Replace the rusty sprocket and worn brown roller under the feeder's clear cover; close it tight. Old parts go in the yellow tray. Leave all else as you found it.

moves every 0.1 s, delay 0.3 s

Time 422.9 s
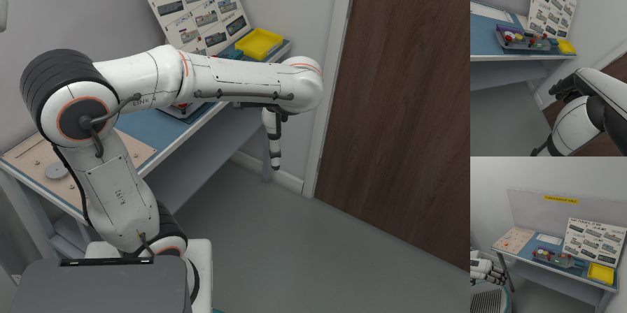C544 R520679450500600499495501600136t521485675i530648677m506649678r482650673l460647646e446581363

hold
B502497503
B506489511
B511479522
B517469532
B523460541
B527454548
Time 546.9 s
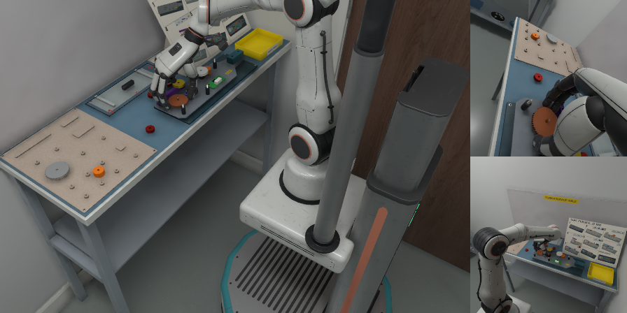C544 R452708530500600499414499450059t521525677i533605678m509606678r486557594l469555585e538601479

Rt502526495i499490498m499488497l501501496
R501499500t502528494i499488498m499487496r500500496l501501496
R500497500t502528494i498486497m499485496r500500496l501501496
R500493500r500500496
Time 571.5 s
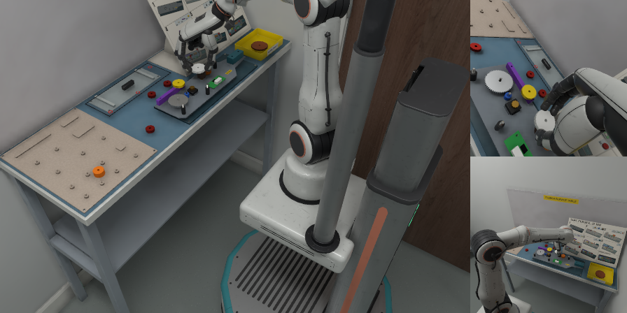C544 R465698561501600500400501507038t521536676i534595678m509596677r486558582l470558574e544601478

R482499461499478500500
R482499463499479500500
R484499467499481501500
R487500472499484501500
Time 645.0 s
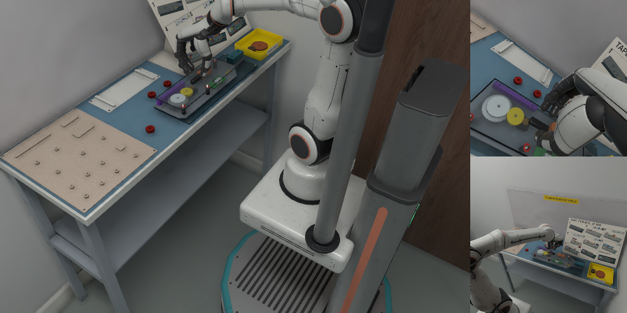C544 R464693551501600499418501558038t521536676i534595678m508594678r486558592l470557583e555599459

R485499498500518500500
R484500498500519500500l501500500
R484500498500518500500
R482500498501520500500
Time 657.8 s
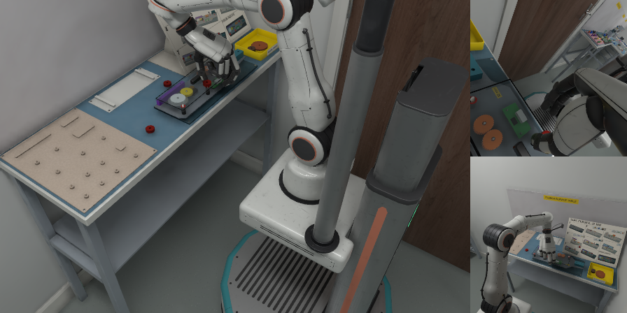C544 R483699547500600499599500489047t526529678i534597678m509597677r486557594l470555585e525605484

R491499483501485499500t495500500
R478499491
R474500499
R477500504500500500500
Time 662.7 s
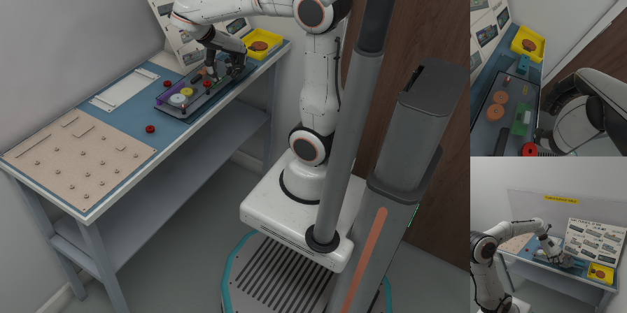C544 R488699550500600500579500562039t524536676i534597678m509598677r486557594l470555585e544600469

R481500509t507487503
R489500517t512489503
R500501521t515498501
R512500522t511506500
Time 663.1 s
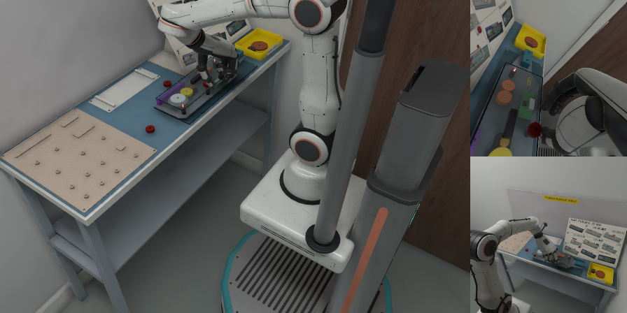C544 R481699545501600500579499562034t512542675i534597678m509597677r486557594l470555585e540600470

R520500522t506511499
R525500510t500512499
R526499487t496506499
R513499475t494502499
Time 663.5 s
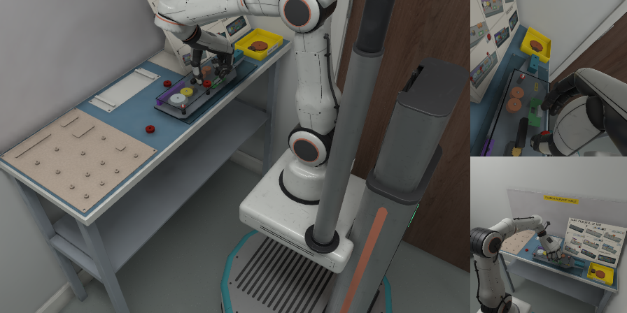C544 R479699552501600499578500562050t527525678i534597678m509597677r486557594l470555585e536601473

R493499476t495500500
R479500484
R477500491
R478500499t502492501
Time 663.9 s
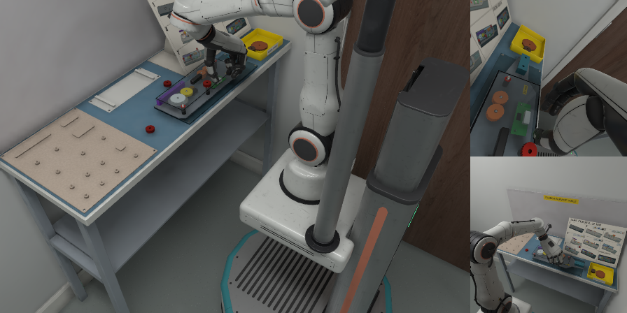C544 R488699550500600500579500562039t524537677i534597678m509598677r486557594l470555585e544600469

R481500509t507488502
R489500518t512490502
R500501521t515499501
R512500522t510507500
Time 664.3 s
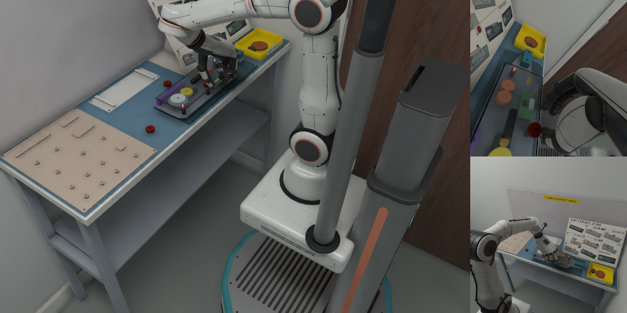C544 R481699545501600500579499562035t512541675i534597678m509598677r486557594l470555585e540600470

R521500522t505511499
R525500510t500511499
R525500487t496505499
R513499475t494502500
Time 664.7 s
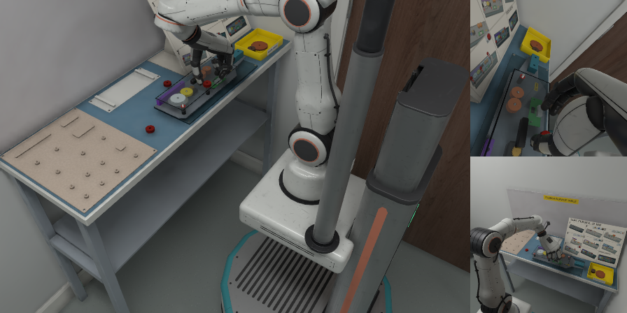C544 R479699552501600499579499562050t527526678i534597678m509598677r486557594l470555585e536601473

R493499477t495500500
R473500483
R461501488t499499500
R463501492t504490502
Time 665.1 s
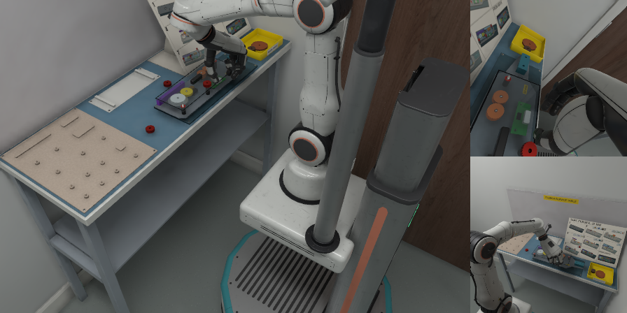C544 R488700550500600500579500562039t524536676i534597678m509598677r486557594l470555585e544600469

R477501497t511488503
Rt504496501
Rt501500500
Rt499501500
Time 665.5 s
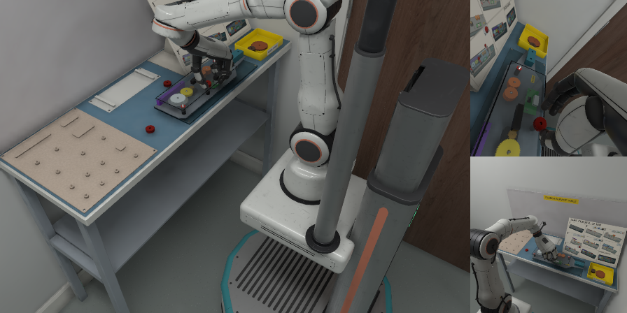C544 R476699543501600501578499562038t518537676i534597678m509597677r486557594l470555585e537601471

Rt499507500i500496501m500495501
Rt499512500i500490501m500490501
Rt500512500i500488500m500488500
Rt500503499i499497499m500498499
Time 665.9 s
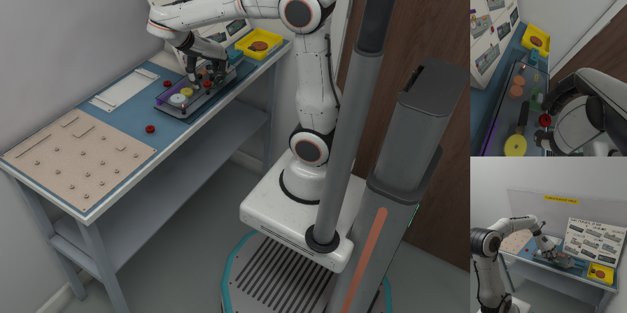C544 R474700543501600500579499562041t522534677i534597678m509598677r486557594l470555585e536601472

Rt501510497i499495498m499495498r500500497l500500498
Rt501517494i498492497m499492496r500500496l501500496
Rt502524493i498488497m499488496r500500496
Rt501515496i499492498m500493498r500500496l501501496
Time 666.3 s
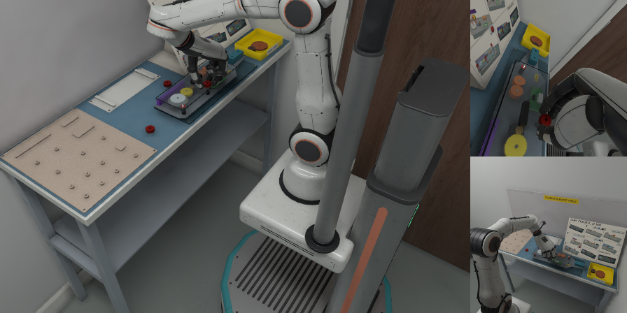C544 R474700543501600500579499562021t522545677i534587678m509588678r486557594l470555585e536601472

R501499500500505500500t501514496i499493498m500494498r500500496l501501496
R501499501500515500500r500500496
R501500501500525500500t501515495m500493497r500501496l500501497
R501500501500531500500r500501496l500501497
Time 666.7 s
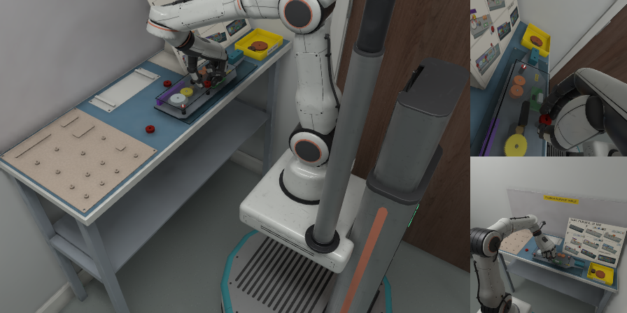C544 R474700543501600500579499562016t522548676i533586678m509586677r486557589l470556580e536601472

R501500500499536500500t503518494i498492497m499491496r500501496l500501497
R501500500499540500500t505520493i498492497m499490495r499501496l500501497
R501500500499541500500t506521493i498491497m499489495
R502499500499538500500r499502498l500501498
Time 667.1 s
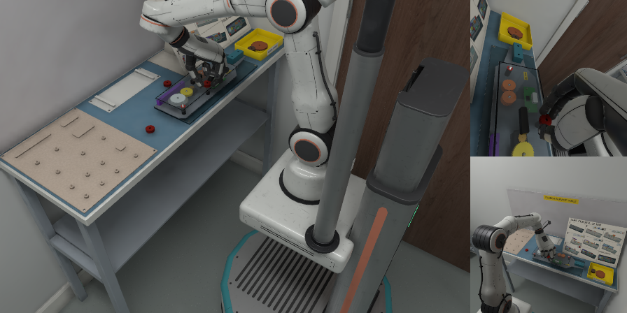C544 R474700544501600500594499533016t519548676i534584677m509587678r486557584l470557576e528603477

R502499499499533501500t507517495i498492498m500491497l500501499
R501499499500528501500t507514496i498493498m500492497r500502499l500501499
R501499500500519500500t508517495i498491497m500492497r500502499
R501499500499508500500t508519494i498489496m500492497
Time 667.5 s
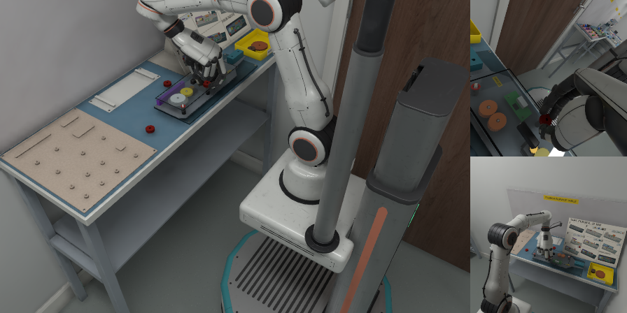C544 R474700544501600500597499474015t518549675i534584677m508587677r486558581l469559573e519608487

Rt505517495i498491497m500492497
R501499499500500501500t506519493i497490496m500491496
Rt506521493i497489496m500490496
hold
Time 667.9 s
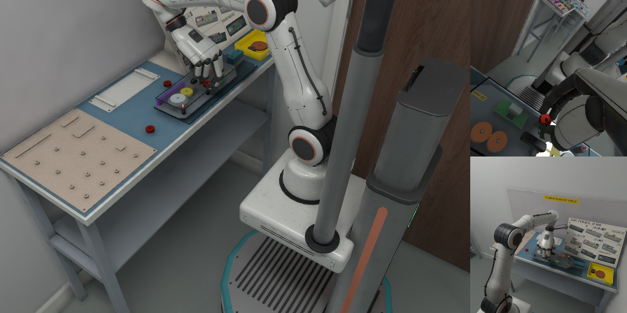C544 R474700544501600499585499447016t520549675i534585678m508586677r486561580l469560572e518611492

Rt503510497i499494498m500495498
Rt500499500i501500500m499500500
Ri500501500m500501500
Rt500499500i500502500m500502500
Rt500498500i499502500m500502500
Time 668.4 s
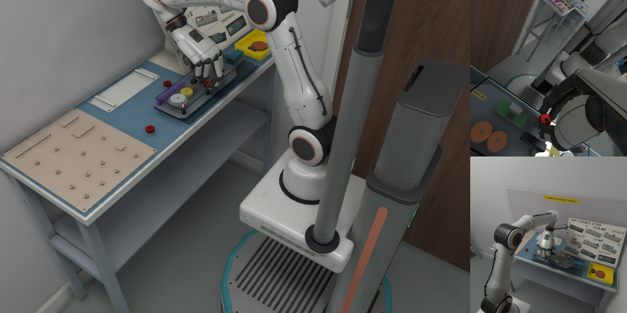C544 R474700544500600499585499448016t520549675i534585677m509586677r486561579l469560572e518610492

Rt500498500i500502500m500503500
Rt501493500i499507500m500506500r500500504l501498504
Rr500498505l500498504
Rt501495501r500497510l501497508
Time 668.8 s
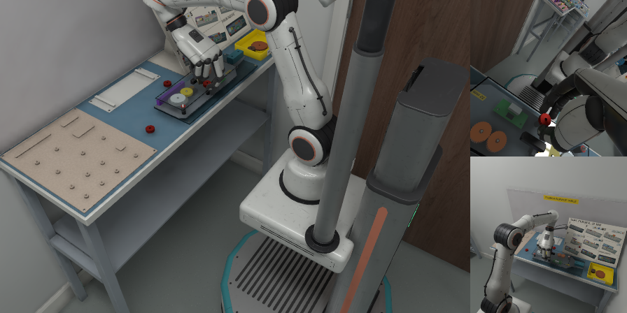C544 R474700544500600499585499447021t520546676i534588678m508589677r486561579l469560572e518610492

Rt501497501l500499505
R501500500500495500500r500500505l501500505
R501500500500485500500t501497501r500500503l501500502
R500500499500476500500t500496501r500500503l501500502
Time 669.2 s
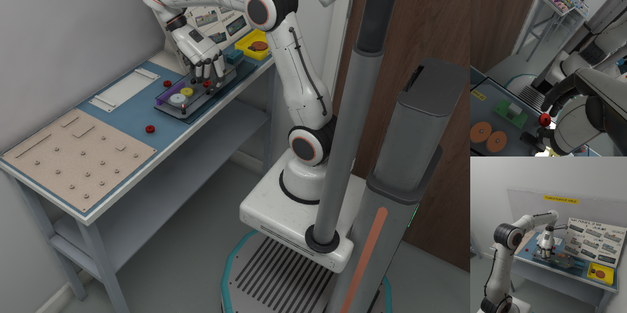C544 R474700544500600499585499447033t521541676i534595678m508594677r486558587l469557578e518610492

R500499499500470500500l500500502
R500499499500464500500r500499502l500500502
R501499499501459500500t500497501l500499502
R501499498501455500500
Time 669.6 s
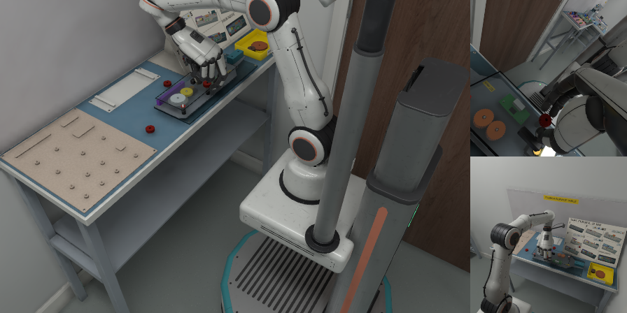C544 R474700544500600499596499471034t522540676i534595678m508594677r486558592l470557582e519609489

R501500498501452500500t499498500l501499501
R501500499501453500500
R501500498501454499500
R501500498501457500500t498500500
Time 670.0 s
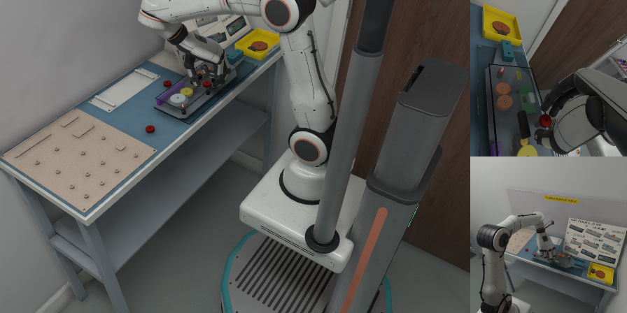C544 R474700544500600499594500533036t522537677i534595678m508594677r486557594l469556584e526604479

R501500499500462500500
R502500499501467500500t498501500
R502500499501472500500
R502500499501481501500
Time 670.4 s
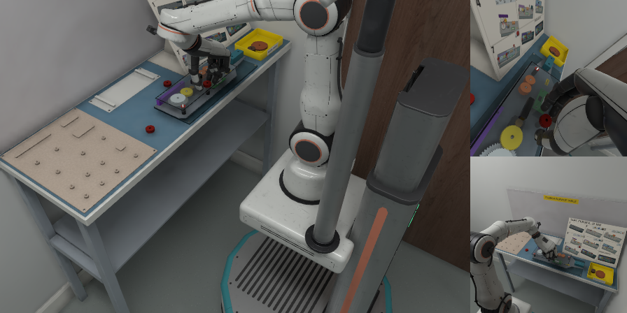C544 R474700543501600499554500584037t522537677i534595678m508594677r486557594l470555585e543600468

hold
hold
R500500500500500500500
Rt500501499
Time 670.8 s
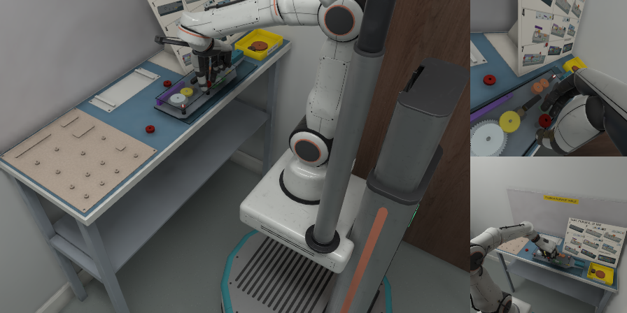C544 R474700543501600500521500598036t521538677i534595678m508594677r486557594l470555585e555599461

Rt501501499
Rt501506500i500496501m500496501
Rt501511500i500490500m500490500
Ri500489500m500489500
Rt501507498i499495498m500496498r500500499l500500499
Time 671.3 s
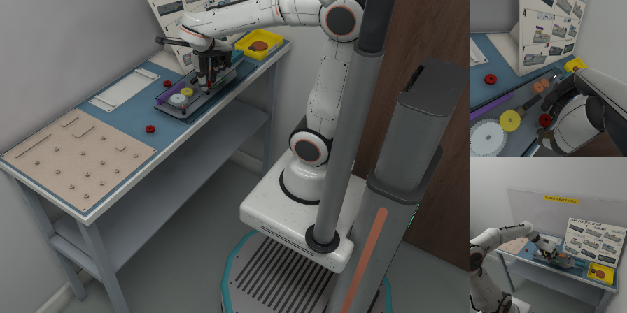C544 R474700543501600500520500598035t521539676i534595678m508594677r486557594l470555585e555599461

Rt502515495i499494498m500494497r500500496l500500496
Rt502523492i498491496m500491495l501500496
R500499501500505500500t502521493r500500496l501501496
R500499501500515500500t502521493i498490497m500490496r500500496l501501496
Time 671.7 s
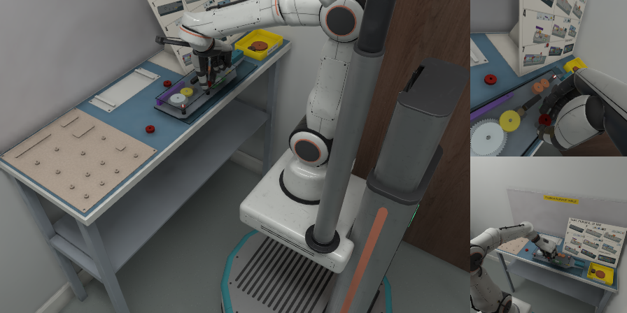C544 R474700543501600500520500598019t521546676i533586678m508587677r486557593l470555584e555599461

R500499501500524500500r500500496
R500499501500530500500t503521493r500501496l500501497
R501499501500536500500r500501496l500501497
R501499500500541499500
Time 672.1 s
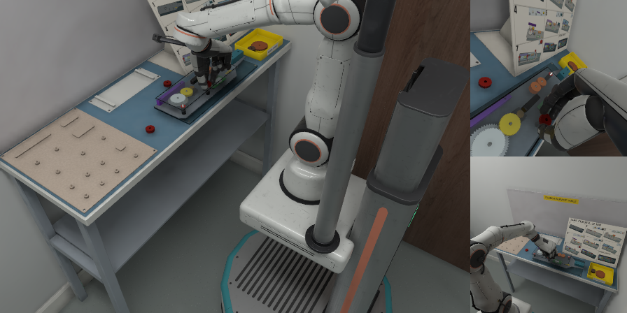C544 R474700543501600500535500594016t520548675i533585677m509586677r486557588l470556579e553599463

R501499501499545499500t508521493r499501496l500501497
R500499501499547500500
R500499501499548500500t511521493m499490496r499502498l500501498
R501500501499547500500
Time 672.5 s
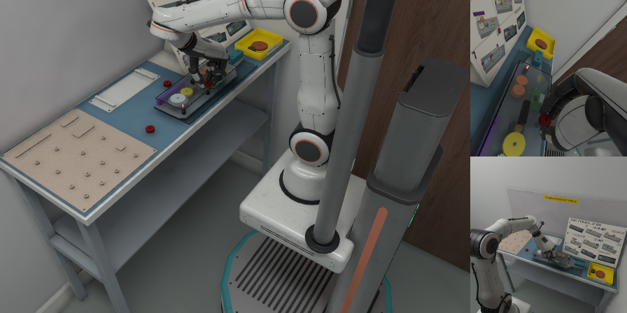C544 R474700543501600501579499561016t516549675i533585677m509586677r486557583l470557575e538600470

R501501502498543500500t511521494r500502499l500501499
R501501501498539500500
R501501501499533500500t510520494i498490497r500502498
R501501500499528500500
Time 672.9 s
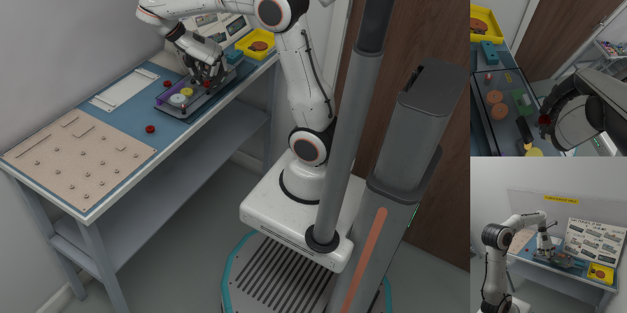C544 R474699543500600501600500495015t518549675i534585677m509586677r486559581l469559573e523606482

R502501500499519500500
R502502501499509501500
Ri497488496
R502501500500500500500
